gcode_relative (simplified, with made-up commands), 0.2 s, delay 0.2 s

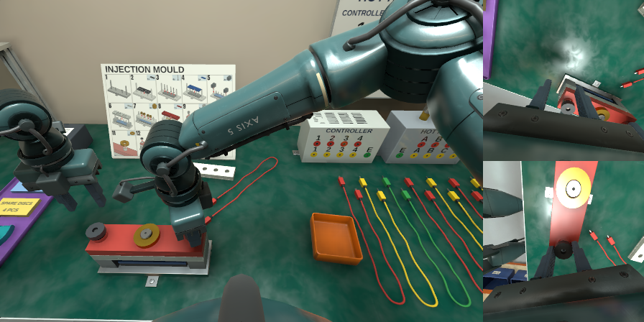R 344 95 124, 0 0 -100, 94 35 0, 32. L 400 322 143, 0 1 -100, 19 -98 -1, 46. Base. Head 0 43. Camera 112 0 527, 73 0 -68, 0 -100 0

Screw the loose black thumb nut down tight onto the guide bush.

T1 G91 G1 X-0.2 Y0.0 Z-0.8 A0.0 B0.0 C0.0 S44.4
